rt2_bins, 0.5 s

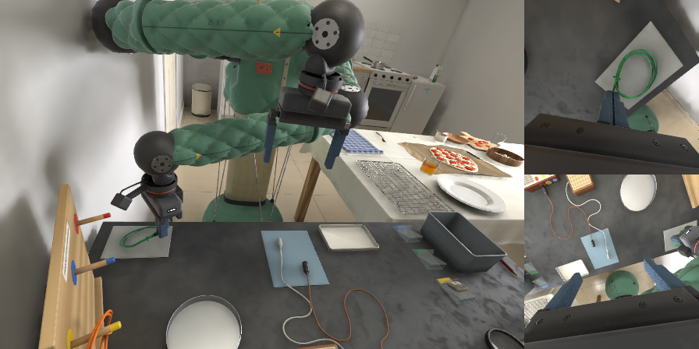R 882 -37 309, 0 0 -100, 0 -100 0, 110. L 837 -300 54, 0 0 -100, -81 -58 0, 1. Camera 1308 -177 534, -84 15 -53, 8 98 16

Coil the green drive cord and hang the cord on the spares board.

0 128 128 128 128 128 128 0 129 128 133 127 125 127 255
